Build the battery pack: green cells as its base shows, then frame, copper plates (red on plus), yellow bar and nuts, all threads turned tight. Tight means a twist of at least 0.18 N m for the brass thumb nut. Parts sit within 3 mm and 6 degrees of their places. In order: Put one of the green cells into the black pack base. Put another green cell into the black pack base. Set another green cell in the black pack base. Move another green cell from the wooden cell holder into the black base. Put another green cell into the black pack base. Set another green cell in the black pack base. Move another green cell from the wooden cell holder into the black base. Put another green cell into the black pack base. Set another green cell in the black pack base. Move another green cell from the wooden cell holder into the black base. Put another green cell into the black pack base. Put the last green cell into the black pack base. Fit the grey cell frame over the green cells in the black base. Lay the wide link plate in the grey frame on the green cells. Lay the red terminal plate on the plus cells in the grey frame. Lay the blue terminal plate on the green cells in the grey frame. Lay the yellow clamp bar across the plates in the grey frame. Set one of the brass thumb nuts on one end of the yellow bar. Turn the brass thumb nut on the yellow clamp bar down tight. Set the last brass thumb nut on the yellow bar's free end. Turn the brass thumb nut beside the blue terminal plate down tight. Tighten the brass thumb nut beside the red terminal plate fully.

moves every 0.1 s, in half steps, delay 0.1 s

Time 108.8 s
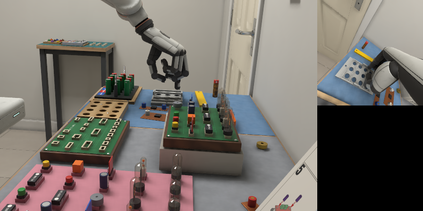C518 R513567530500600500600500491038t525537668i525614683m507579655r486557594l469555585e385464509

Rt499478498i506516496m502531502
Rt499491498m501513499
hold
hold
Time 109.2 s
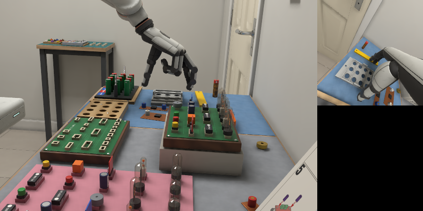C518 R513567530500600500600500491136t521486676i533647678m509644678r486557594l470555585e385464509

R499498513500498500500t500503501i500497501m500496500
R499500524t500509501i500492501m500491500
R499506524500498500500i500495501m500495500
R499510513500498500500t500506500i500497499m500495500
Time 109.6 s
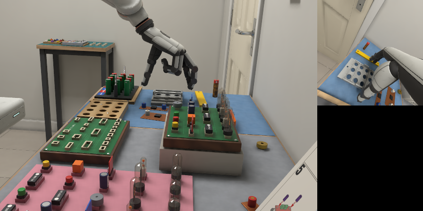C518 R513567533500600500600500492134t521489676i534644679m509644678r486557594l470555585e386464510

R499508504500498500500i500497499m500497500
R499502501t500504501i500499500l500500499
Rt500501500i500498500
hold
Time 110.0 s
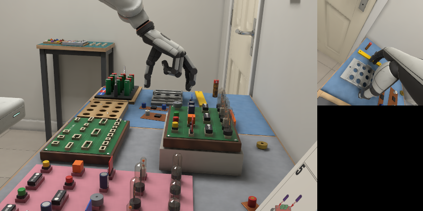C518 R514569535500600500600500493122t521496677i533640678m509639678r486557594l470555585e387465511

Rt500498500
Rt500499500
hold
hold
R497498497
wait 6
R499508499
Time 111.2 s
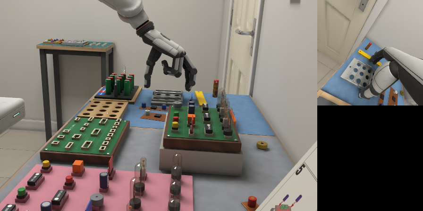C518 R514569535500600500600500493122t521495677i533638678m509639678r486557594l470555584e387465511

R499520499
R496526499
R496524499t500503500i500497500m500497500
R499518499t500508500i500491500m500491500
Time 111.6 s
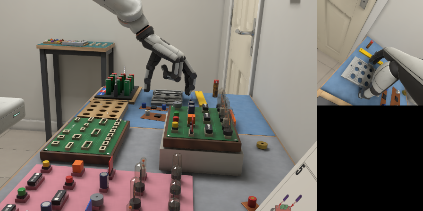C518 R513574535500600500600500493122t521495677i533638678m509639678r486557594l470555584e388466511

R499512499t500512500i500488500m500488500
R499506499t500511500i500489500m500488500
Rt500501500i500499500m501500500
Rt500505501i500499501m501500500r500501498l501500498
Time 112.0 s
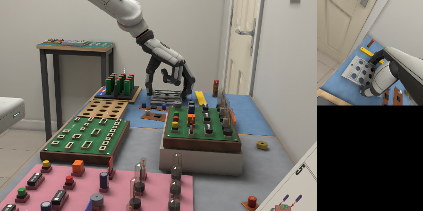C518 R514576535500600500600500493101t521504677i533627678m509627678r486557594l470555584e389466511

Rt500513501i500495501m500497500r500500496l501501496
Rt501517501i500492501m499493500r500500496
Rr500500496l501501496
Rt501517500i499489500m500491499r500500496l501501497
Rr499500496l500501497
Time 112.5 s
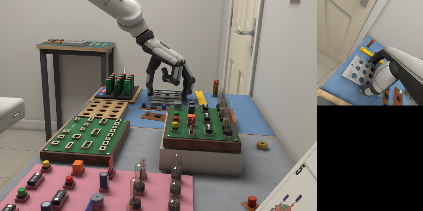C518 R514576535500600500600500493099t521507677i534627679m509628678r486557589l470557580e389466511

Rr499501496l500501497
Rr500501496l500501497
R499494499
R497474497i499491500r500501497l500501497
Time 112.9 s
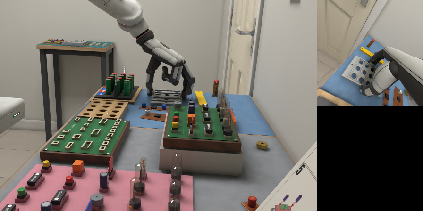C518 R513576535500600500600500493099t521507677i533626678m509627678r486558584l470558576e389466511

R496448499
R492420500r499502498l500501498
R482406502
R465404505
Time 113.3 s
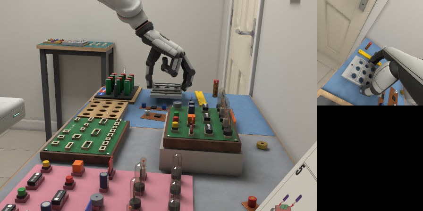C518 R513567535500600500600500493099t521507677i533627678m509627678r486559581l469559573e385464510

R448414508500502500500r500502499
R429436509
R412456513
R403478514
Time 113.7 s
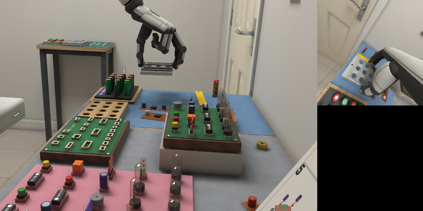C518 R503549537501600500600499492099t521507677i533627678m509627678r486561580l469560572e371459508

R400492514
R401498516500502503500
R408502514
R434510508
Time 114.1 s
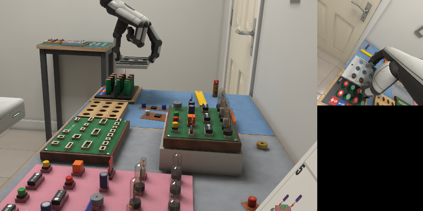C518 R482546540502600500600498491099t521507677i533627678m509627678r486561580l469560572e353456504

R463518503
R484516502
R494508500
hold
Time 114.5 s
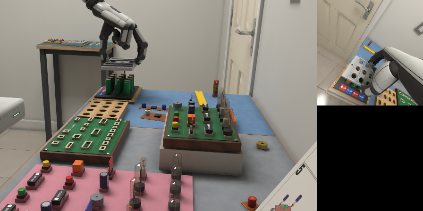C518 R472549542501600500600499491099t521507677i533627678m509627678r486561580l469560572e346456501

hold
hold
R494504497
R490508496501500501500
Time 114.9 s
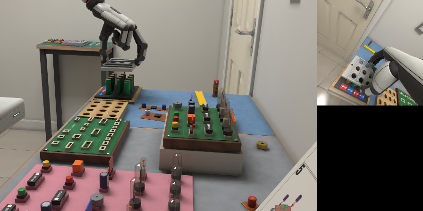C518 R472550542500600500600500491099t521507677i533627678m509627678r486561580l469560572e347456501

R493510496
R497510497
R499514499
R499516499
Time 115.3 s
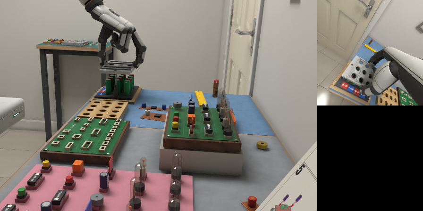C518 R471552541499600500600501491099t521507677i533627678m509627678r486561580l469560572e346456501

R499518499
R496524499
R497522500
R497518500
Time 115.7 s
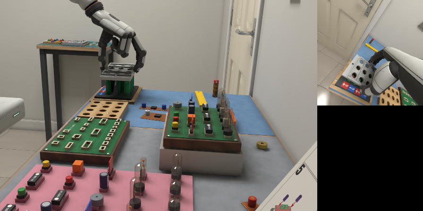C518 R471556541500600500600500491099t522507677i533627678m509627678r486561580l469560572e348456502

R499514499
R497512497
R497512497
R499512499t500512500i500492500m500494500
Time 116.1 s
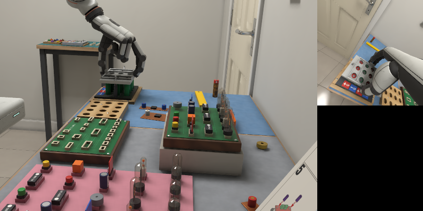C518 R471560541499600500600501491099t522507677i533627678m509627678r486561580l469560572e349456502

Rt500504500i500497500m500498500
R499498499t500499500i500501500m500501500
Ri500502500m500502500
Rt500499500i500502500m500502500
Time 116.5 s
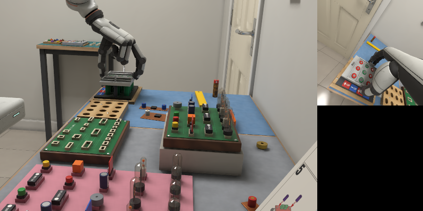C518 R471562541499600500600501491101t521506677i533628678m509628678r486561580l469560572e350456503

Rt500498500i500502500m500502500
Rt500495500i500505500m500505500r500499502l500499502
Rr500500505l500500504
Rr500499506l501497507
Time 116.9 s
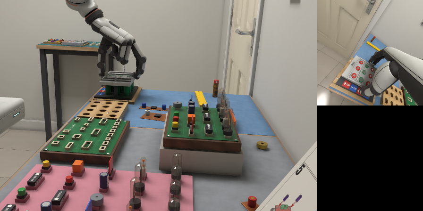C518 R471561541499600500600501491107t521503677i533631678m509631678r486561580l469559573e350456503

R499494499t500499500r500499504l500498504
R499478499t500499500r500495506l501497506
R499460499r500497507l501499506
R499452499r500499506l501499504
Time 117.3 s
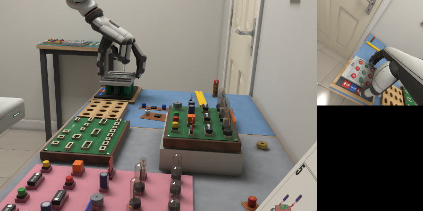C518 R470560541499600500600501491113t521499677i533634678m509634678r486558587l469556579e349456502

R500456500r500500503l501500502
R500474500r500500502
hold
hold
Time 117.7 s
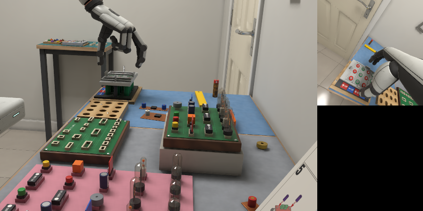C518 R471551542500600500600500491114t521499677i533634678m509634678r486557594l470555584e346456501

hold
hold
R500500497
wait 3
Ri500501500m500499500
Rt500496500i497505501m499483499
Rt500491500i493510500m498445474
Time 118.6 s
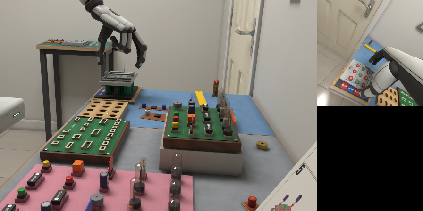C518 R471551542499600500600501491114t521499677i533635678m509633678r486557594l470555584e346456501

Rt500488498i491508499m499437448
Rt500490498i491508498m501453440
Ri495505498m502482461
Rm501495484
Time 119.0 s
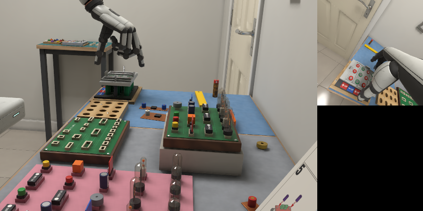C518 R471551542499600500600501491099t521485675i522647677m508564619r486557594l470555584e346456501

Rm500499492
Rm500500494
hold
Rt501502501i500491502
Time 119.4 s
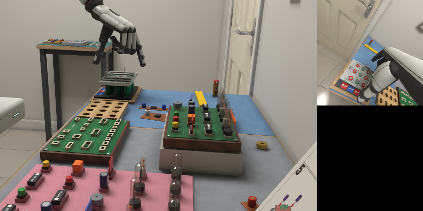C518 R471551542499600500600501491100t521484675i522648676m509561607r486557594l470555584e346456501

R500490500t501508502i500485502
R499482499t500512501i500483501
R499484499t500513501i500487500
Ri500488500
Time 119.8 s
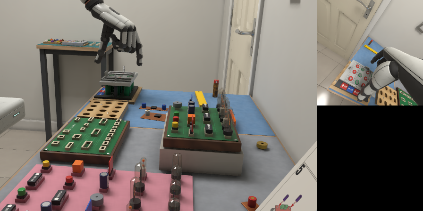C518 R471549542500600500600500491082t522493677i522631678m509562606r486557594l470555584e345456501

Ri500487500
Rt500503498i500487500
Rt500509499i500488492
Rt499511500i500488484 B502499500
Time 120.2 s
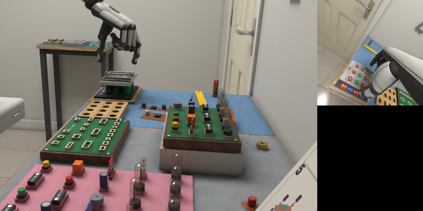C518 R471549542499600500600501491067t522501677i522616678m509562606r486557594l470555584e346456501

Rt500512500i502489480 B510495500
R500498497t500512500i502490487 B522489500
Rt500511496i502490495 B535483500
Rt500510491i501494499 B544478500
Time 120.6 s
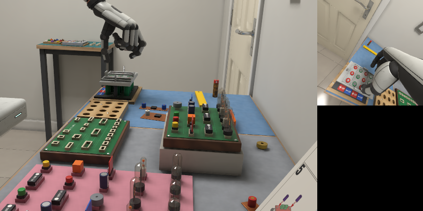C518 R476549538500600500600500491041t522517676i524598657m509561606r486557594l470555584e353456496

Rt501511484i501495500 B551475500
Rt501511482i500496500 B552474499
Rt501510487 B549475499
Rt501509494 B543478500
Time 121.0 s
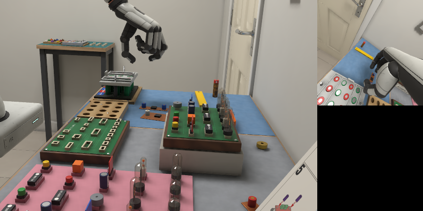C518 R498549525499600500600501491022t523533658i525592657m509561605r486557594l470555584e375456483

Rt501507499 B532484500
Rt501506500 B520491500
Rt500500499i500498499
Rt500498500i500499500
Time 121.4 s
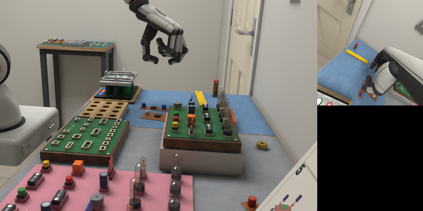C518 R509549517499600501600501491014t524541655i524591657m509561605r486557594l470555584e384456477

Rt500499500
Rt501504499i501496498m500501498r500501498l500500499
Rt501503500i500500499m500501500r500501500l500500501
Ri500501500l500500501
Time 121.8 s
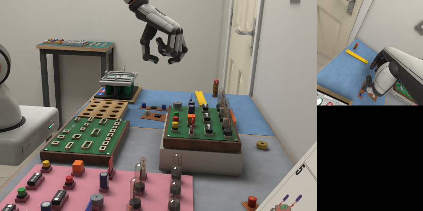C518 R509549518499600500600501491014t524541654i525590656m509562605r486557594l470555584e384456478

Rt500500501r500500501
hold
hold
hold
R501490484500484500500
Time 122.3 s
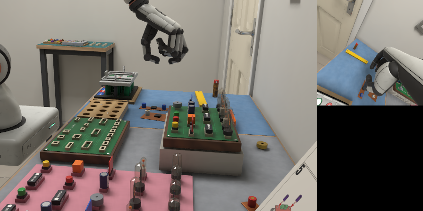C518 R509549518499600500600501491012t524543655i525591656m509562605r486557594l470555585e384456477

R502480469500468500500
R504480459500464500500
R505490457501466499500
R508498457501466499500
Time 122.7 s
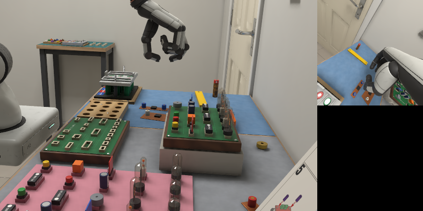C518 R510546512499600500599501513012t524543655i525591656m509562605r486557594l470555585e381456477

R506500456500466500500
R506502456500464500500
R505508457500464500500
R505510457500464500500
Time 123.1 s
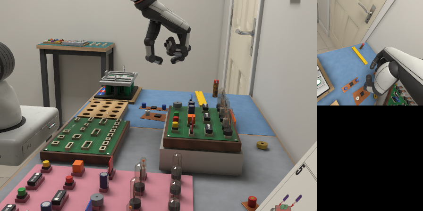C518 R511547503499600500592501538012t524543655i525591656m509562605r486557594l470555585e382456478

R505512457500462500500
R505518455500458500500
R508528452500454500500
R508540452500448500500
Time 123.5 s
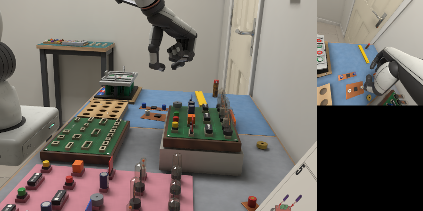C518 R513550493500600500576500564013t524543655i525591656m509562605r486557594l470555585e390456478

R506554456500440500500
R504566462499438501500
R502576472499446501500
R501574484499460501500
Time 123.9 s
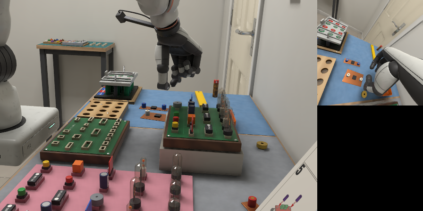C518 R514562485500600500542500591013t524543655i525591656m509562605r486557594l470555585e409459474

R498562493499478501500
R499540499
R497520500
R499506499
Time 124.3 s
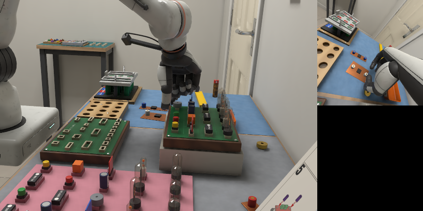C518 R514574483499600500529500596013t524543655i525591656m509562605r486557594l470555585e420463470

hold
R499500499
hold
R497498500
R497498500
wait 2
